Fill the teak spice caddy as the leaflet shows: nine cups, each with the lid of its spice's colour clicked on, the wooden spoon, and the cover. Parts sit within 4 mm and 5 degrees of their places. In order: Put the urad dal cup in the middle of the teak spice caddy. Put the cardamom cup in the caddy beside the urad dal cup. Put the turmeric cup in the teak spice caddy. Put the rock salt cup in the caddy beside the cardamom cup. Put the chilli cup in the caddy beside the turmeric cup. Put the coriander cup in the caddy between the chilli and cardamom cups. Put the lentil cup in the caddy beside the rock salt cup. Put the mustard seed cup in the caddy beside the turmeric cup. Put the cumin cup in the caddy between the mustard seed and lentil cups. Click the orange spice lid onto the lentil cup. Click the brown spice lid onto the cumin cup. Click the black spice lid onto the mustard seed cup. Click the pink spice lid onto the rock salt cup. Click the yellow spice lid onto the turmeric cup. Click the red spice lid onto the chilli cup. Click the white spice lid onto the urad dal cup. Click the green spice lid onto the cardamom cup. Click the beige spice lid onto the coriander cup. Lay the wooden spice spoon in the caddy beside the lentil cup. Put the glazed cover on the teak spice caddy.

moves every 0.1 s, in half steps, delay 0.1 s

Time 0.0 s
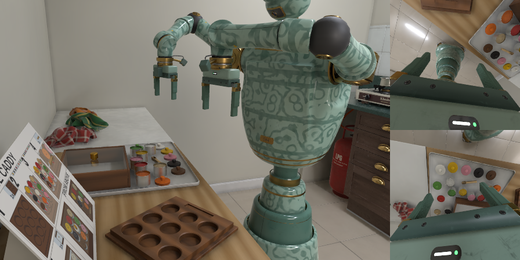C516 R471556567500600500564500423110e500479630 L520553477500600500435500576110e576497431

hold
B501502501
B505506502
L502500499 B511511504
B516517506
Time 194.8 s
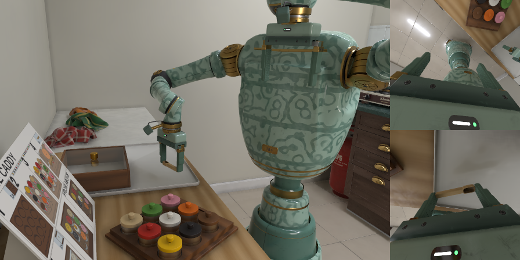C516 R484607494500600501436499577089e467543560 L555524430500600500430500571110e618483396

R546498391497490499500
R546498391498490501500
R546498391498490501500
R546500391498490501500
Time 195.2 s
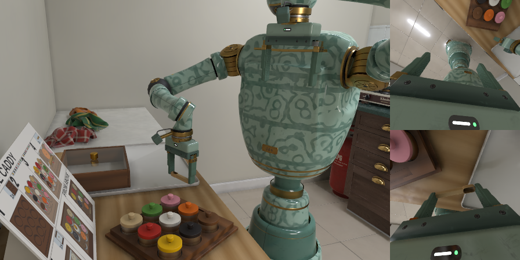C516 R493607474500600500432500573089e468546542 L555524430500600500430500571110e618483396

R546500396498490501500e532488390
R539502407498492501500e533484405
R533506421497494499500
R524510444497496499500
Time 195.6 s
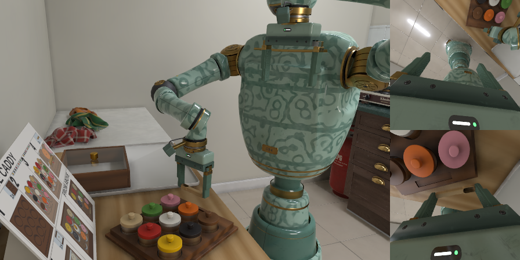C516 R502607453499600500427499568089e475545519 L555524430500600500430500571110e618483396

R516512462498496501500
R506508481
hold
hold
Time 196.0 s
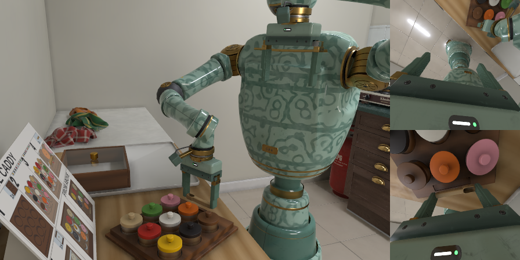C516 R506609444499600500425500566089e480546511 L555524430500600500430500571110e618483396

hold
hold
R503510496500498500500
R502520492
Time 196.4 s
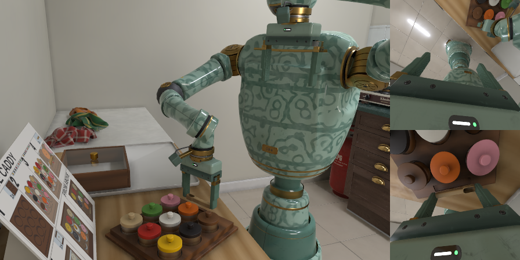C516 R505609444499600500425500566089e480546511 L555524430500600500430500571110e618483396

R502524492500498500500
R500520496500498500500
R502516499
R501514502
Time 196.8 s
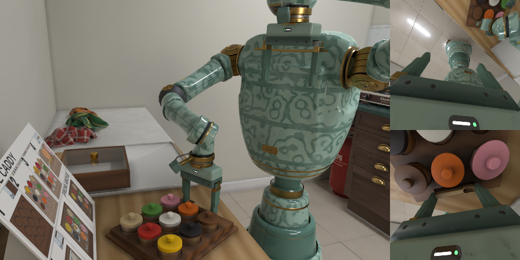C516 R506614442500600500424500565089e482548509 L555524430500600500430500571110e618483396

R501516502
R501518502
hold
hold
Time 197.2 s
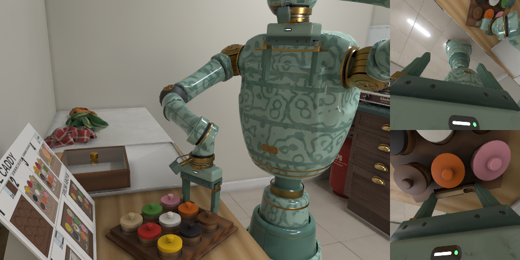C516 R506614442499600500424500565089e483548509 L555524430500600500430500571110e618483396

R501510502
R501500502
R501490502
R502482504
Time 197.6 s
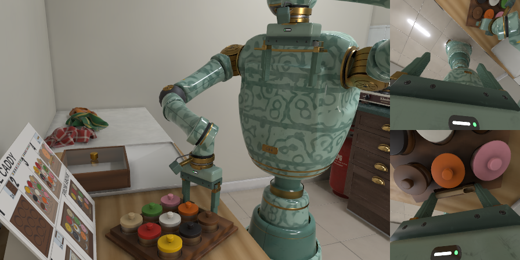C516 R506614442500600500424500565089e482548509 L555524430500600500430500571110e618483396

R505480513
R508486523
R505492518
hold
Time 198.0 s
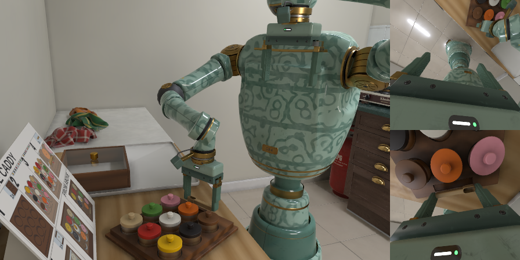C516 R507611444499600499424500565089e480547511 L555524430500600500430500571110e618483396

hold
hold
R497502490
R492508481500502500500
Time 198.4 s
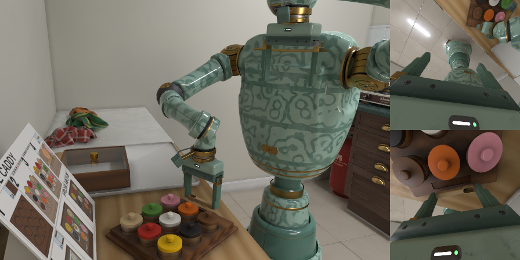C516 R507610445500600500424500565089e480546511 L555524430500600500430500571110e618483396

R495514482
R497520490
R501518497
R500516500
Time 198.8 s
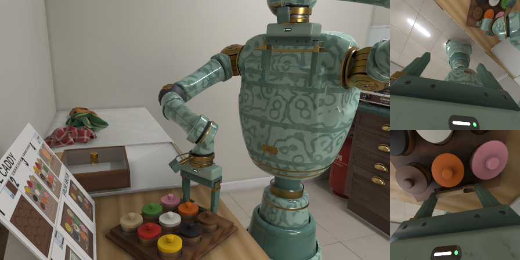C516 R506613442500600500425500566089e482547509 L555524430500600500430500571110e618483396

R501514502
R501516502
hold
hold
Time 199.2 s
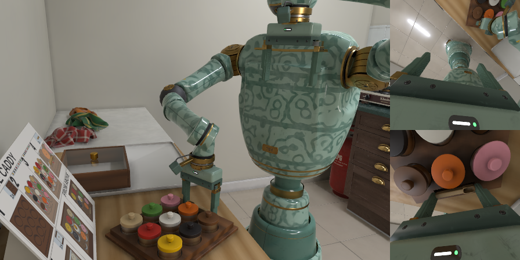C516 R506614442499600500425499566089e483548509 L555524430500600500430500571110e618483396

R501508502
R501500502
R501490502
R502482504
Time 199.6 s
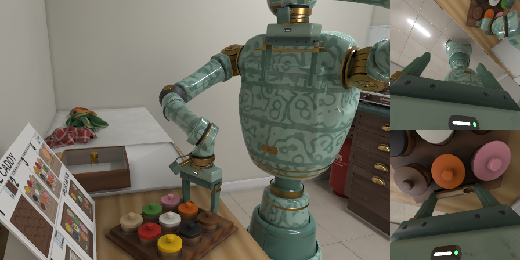C516 R506614442499600500425500566089e483548509 L555524430500600500430500571110e618483396

R503480514
R507484521
R505492518
hold
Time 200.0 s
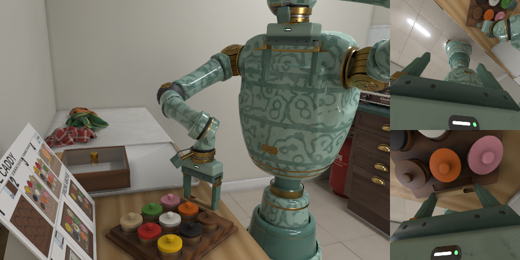C516 R506610445499600500425500566089e480546511 L555524430500600500430500571110e618483396

hold
hold
R499502489
R494508480500502500500
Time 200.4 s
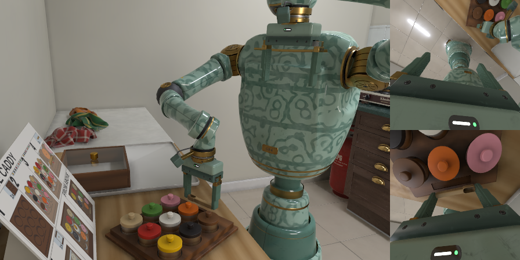C516 R506611444500600500425500566089e480546511 L555524430500600500430500571110e618483396

R495514482
R498520492
R501518497
R500514500
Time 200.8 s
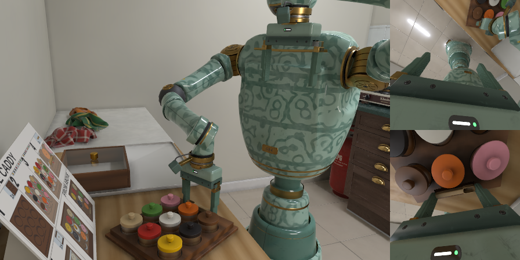C516 R506614442500600500425500566089e482547509 L555524430500600500430500571110e618483396

R501514502
R501516502
hold
hold
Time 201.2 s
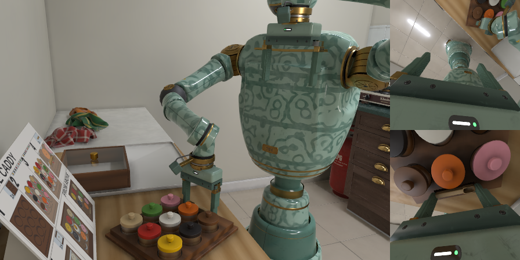C516 R506614442499600500425499566089e483547508 L555524430500600500430500571110e618483396

R501506502
R501498502
R500496500
R497496499
R497498499
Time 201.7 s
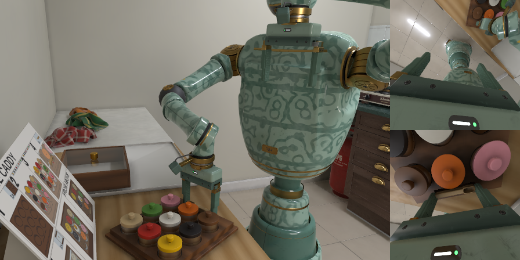C516 R506614442500600500425500566089e482548509 L555524430500600500430500571110e618483396

R500500500
R500504500
R501506502
R501506502
